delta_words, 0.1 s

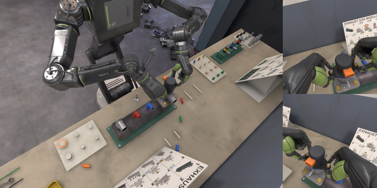R 127 611 396, 31 90 30, 68 1 -73, 11, tips 15 29 124, 15 67 125, 7 44 74, -10 41 66, -21 39 60. L 208 612 456, -31 91 -28, -68 -1 73, 10, tips 15 -29 125, 15 -65 125, 6 -43 74, -10 -40 66, -21 -39 60. Base. Camera 821, 5 85 53, 100 -6 0

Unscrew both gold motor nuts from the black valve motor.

R up 1 away 1 cw 21 close 1t500499501i500499500m500500499r500500500l500500500 L right 2 cw 22 open 1t500500500i500500500m500500500l499500499
